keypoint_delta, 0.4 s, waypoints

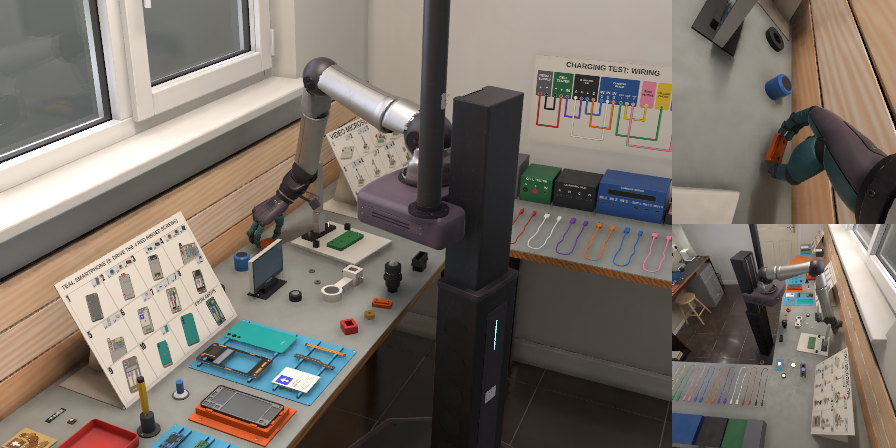R -217 1018 2116, -19 95 24, -79 0 -62, 45, tips 16 16 124, 24 75 126, 6 75 125, -10 42 56, -22 41 52. Base. Camera 1053, 0 42 91, 100 1 0

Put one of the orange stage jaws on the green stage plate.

R591470470529501485533501545t501520496i499490498m500489497r500500500l500500500 B500500500
